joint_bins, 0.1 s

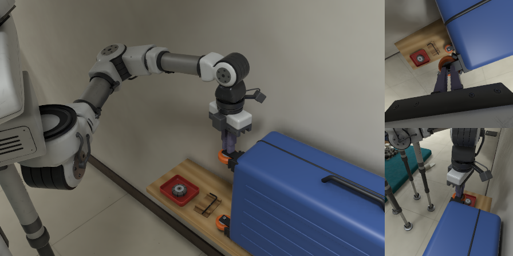R joints -58 101 76 117 75 97 -73, 658 -18 342, 2 0 -100, 19 -98 0, 9. Torso joints 503. Base. Camera 285 -598 878, 34 75 -57, 90 -43 -2

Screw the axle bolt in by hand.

129 128 129 127 127 128 173 0 128 128 128 128
